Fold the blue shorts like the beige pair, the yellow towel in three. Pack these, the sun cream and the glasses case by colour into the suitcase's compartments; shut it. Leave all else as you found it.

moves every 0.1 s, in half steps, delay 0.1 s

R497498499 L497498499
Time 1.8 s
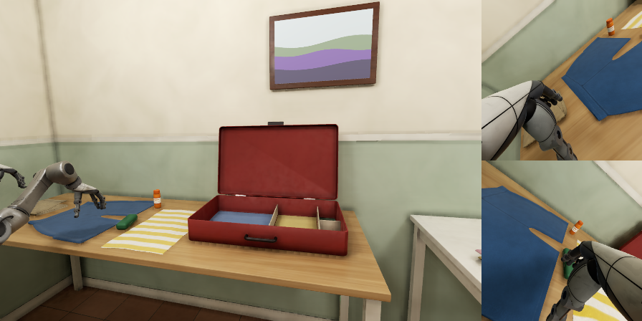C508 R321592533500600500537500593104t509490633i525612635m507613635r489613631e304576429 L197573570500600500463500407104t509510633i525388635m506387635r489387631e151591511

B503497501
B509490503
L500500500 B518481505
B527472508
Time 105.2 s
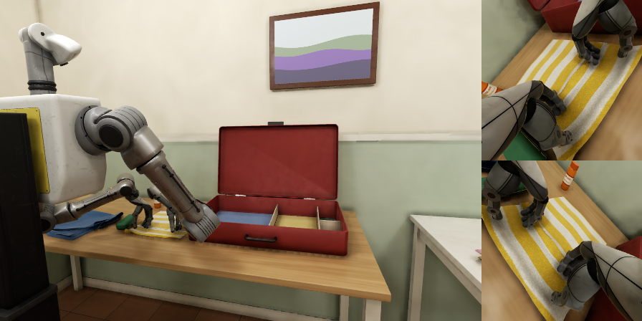C508 R418617536502597474494526596040t514523634i525579635m506579635r488579631e465577451 L375618548484596479443474422040t514477634i525421635m507421635r488421631e297586494

R504498522 L506498521
R505498524 L506498521
R506498521 L504498522
R506498521 L504498521
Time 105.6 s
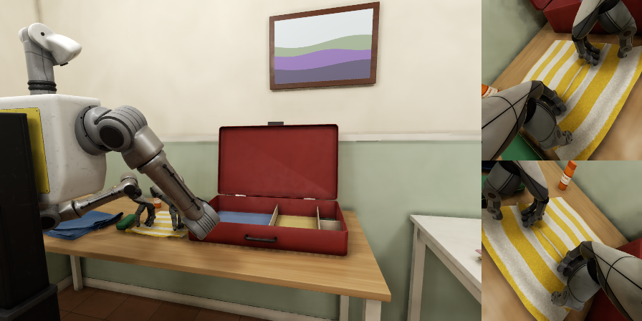C508 R419618541502597474494526596040t514523634i525579635m506579635r488579631e465576455 L377618553484596479443474422040t514477634i525421635m507421635r488421631e299584498

R504498518 L504498518
R504498516 L505498515
L503498510
hold
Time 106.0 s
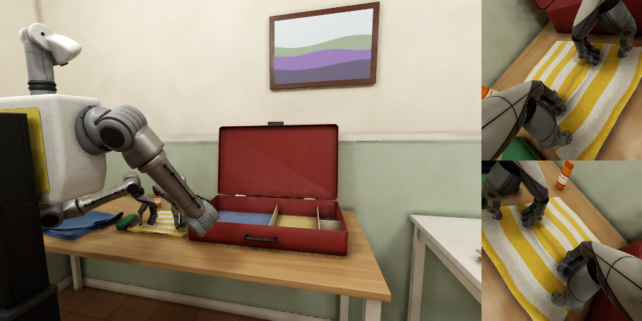C508 R421617545502597474494526596040t514523634i525579635m506579635r488579631e464575458 L378617557484596479443474422040t514477634i525421635m507421635r488421631e301583501

R499498498 L499498498502500499500
hold
hold
R500496500 L498496501
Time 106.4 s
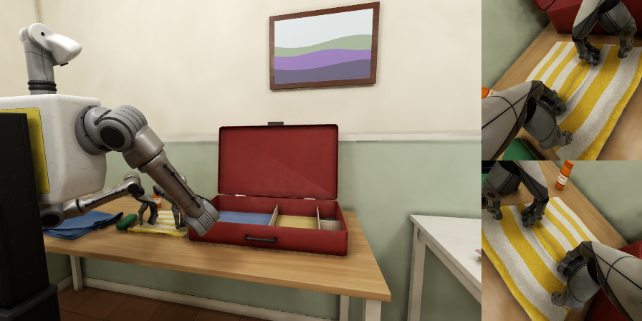C508 R421617546502597474494526596040t514523634i525579635m506579635r488579631e464575458 L378617558485597480443474422040t514477634i525421635m507421635r488421631e300583501

R500496504 L499496503499500498500
R502496508 L501496506
R503496510 L503498510
R503498510 L504498512
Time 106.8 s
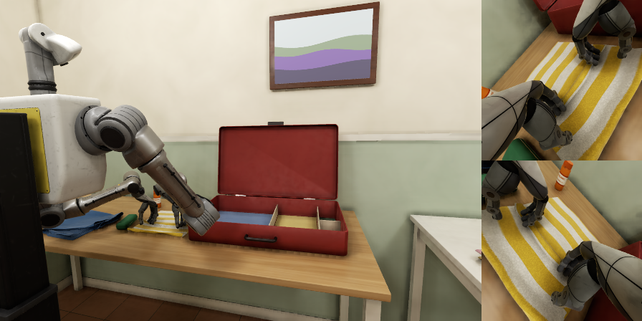C508 R421617547502597474494526596040t514523634i525579635m506579635r488579631e464575459 L378617558485597479443474422040t514477634i525421635m507421635r488421631e301583501

R504498512 L504498512
R502498513m501500500 L504498512
R502498513 L504498512
R504498512 L504498512
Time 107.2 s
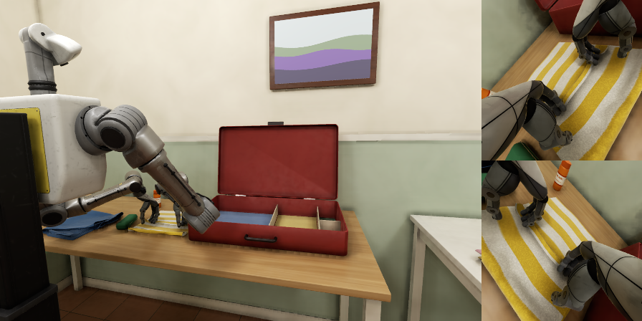C508 R422617550502597474494526596040t514523634i525579635m506579635r488579631e464574461 L379617561485597479443474422040t514477634i525421635m507421635r488421631e302582503

R503498510 L503498510
R502498508m499500500 L502498508
R501498506 L501498506
L500496504
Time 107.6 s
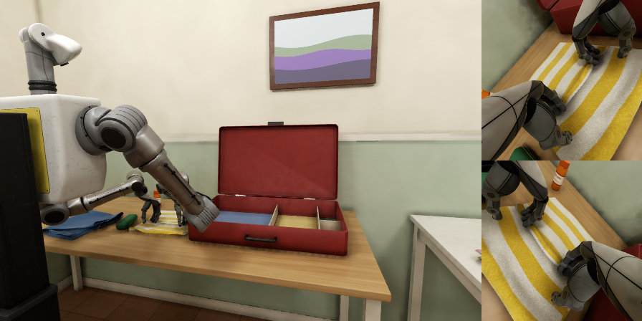C508 R423617552502597474494526596040t514523634i525579635m507579635r488579631e464573463 L380617564485597479442474422040t514477634i525421635m507421635r488421631e303581505

hold
hold
hold
R500496504 L499496503
R503492510 L502494508501500502500
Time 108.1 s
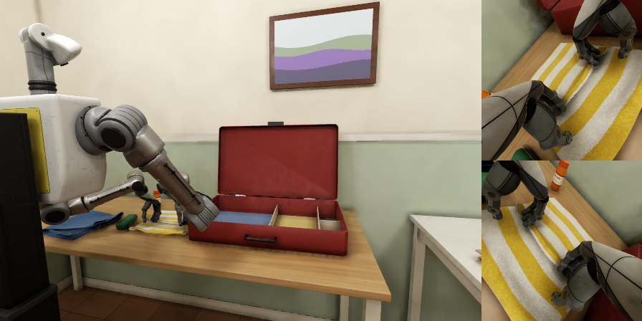C508 R423617553502597474494526596040t514523634i525579635m506579635r488579631e464573463 L380617564485597479442474422040t514477634i525421635m507421635r488421631e303581505

R503490514 L503492514e505486520
R504492518 L504492518
R505492520 L505492520
R506492521 L506492521
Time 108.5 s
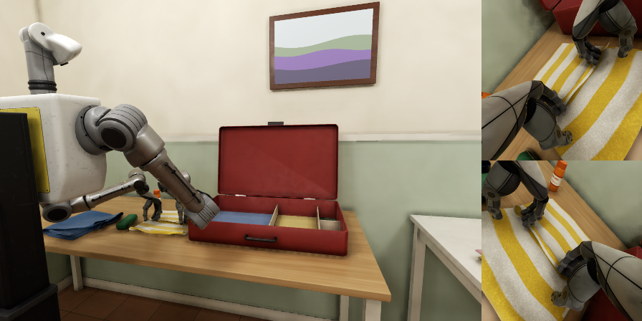C508 R424616556502597474494526596040t514523634i525579635m506579635r488579631e464572466 L381616567484597479443474422040t514477634i525421635m507421635r488421631e304579508

R506490521 L507492523
R507490523 L507490523
R505490524 L507490523
R504490522 L506490521
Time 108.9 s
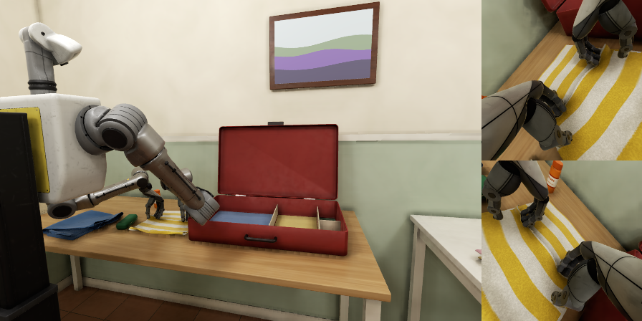C508 R425615560502597474494526596040t514523634i525579635m506579635r488579631e463569470 L382615572484597479443474422040t514477634i525421635m507421635r488421631e307576512

R504490521 L504488521
R505490520 L504490518
R505492515 L504492516
R504492512 L504492512
